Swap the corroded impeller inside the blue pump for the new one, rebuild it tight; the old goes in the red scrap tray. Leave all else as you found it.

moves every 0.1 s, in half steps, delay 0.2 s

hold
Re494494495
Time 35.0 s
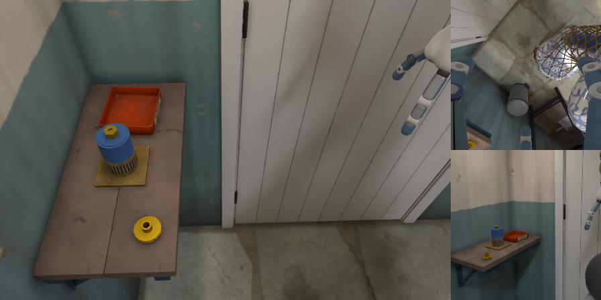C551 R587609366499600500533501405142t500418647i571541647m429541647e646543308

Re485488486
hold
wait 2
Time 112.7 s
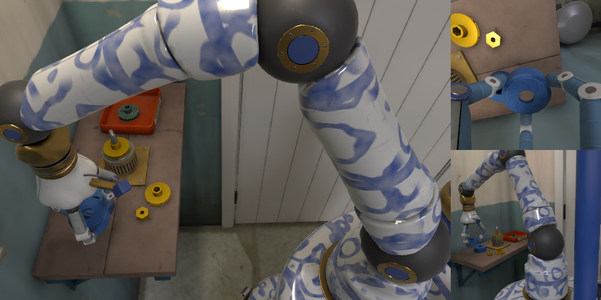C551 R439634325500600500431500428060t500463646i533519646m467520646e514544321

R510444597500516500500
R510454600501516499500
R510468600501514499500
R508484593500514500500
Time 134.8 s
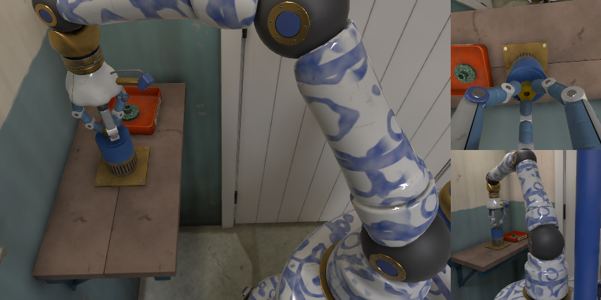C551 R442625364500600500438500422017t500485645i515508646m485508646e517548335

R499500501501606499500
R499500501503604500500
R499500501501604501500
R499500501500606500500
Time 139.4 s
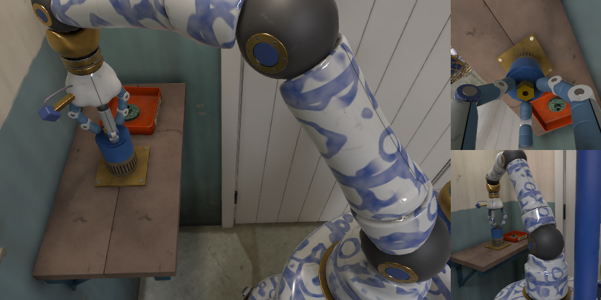C551 R442625364500600500435500576035t500475646i521513646m478513646e513547327

R503498500500390500500
R500498500497390500500
R500500500497390500500
R500502500500390500500
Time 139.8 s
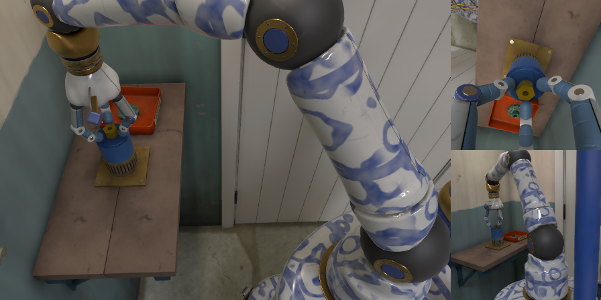C551 R442625364500600500400500503035t500475646i521513646m478513646e515547331

R500500500500390500500
R500500500500390500500
R500500500500390500500
R500500500499388499500e509506525
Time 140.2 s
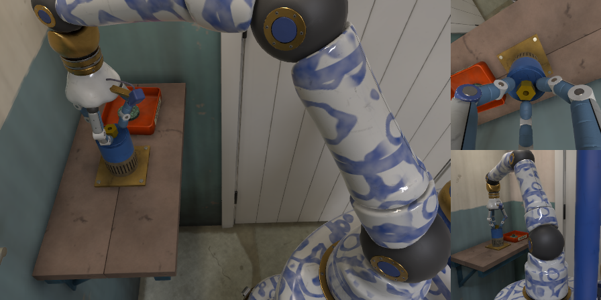C551 R442625364500600500431500428035t500475646i521513646m478513646e516548334

R500500500499390499500
R500500500499390501500
R500500497499390501500
R500498500500390500500
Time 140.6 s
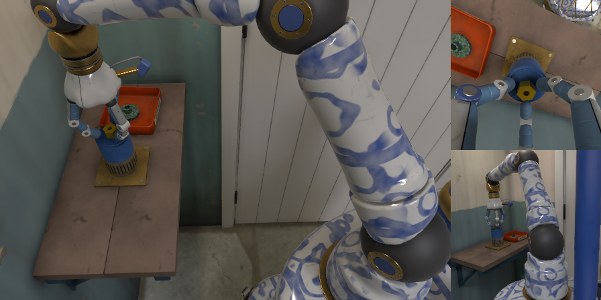C551 R442625364500600500497500400035t500475646i521513646m478513646e518549338

R499500501500390500500
R500500500500398500500
R500500500500436500500
R500500500500476500500
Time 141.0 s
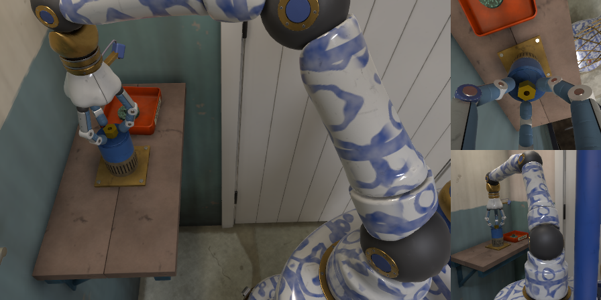C551 R442625364500600500572500430035t500475646i521513646m478513646e519550342

hold
hold
R500498500500502500500t500502500i499499500m502499500
Rt500508500i494496500m507496500
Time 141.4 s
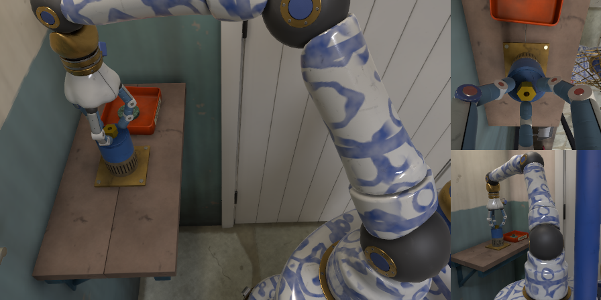C551 R442625364500600500589500454035t500475646i521513646m478513646e520551344

Rt500511500i491494500m510494500
Rt500510500i490494500m510494500
Rt500503498i495497497m505497497
R501502499500508500500t500509494i487493491m514492491
